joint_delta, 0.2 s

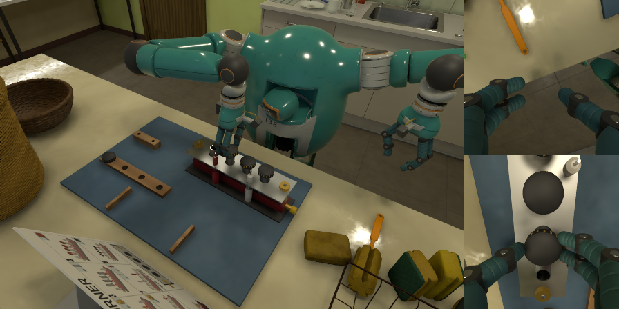R joints 99 58 -62 117 -76 98 -84, 380 -115 149, 0 0 -100, 97 -24 0, 36, tips 0 -27 145, 12 26 146, -12 27 147. L joints 114 102 -81 129 -63 93 -78, 318 313 190, -1 0 -100, -64 -77 1, 37, tips 0 28 146, 12 -27 147, -12 -26 146. Torso joints 469. Base. Camera 970 66 683, -71 -21 -67, -31 95 2

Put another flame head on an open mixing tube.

R494500498503494496501486t500510497i500492498m500490498 L500500500500500500500499t500500500i500500499m500500500 B500500500
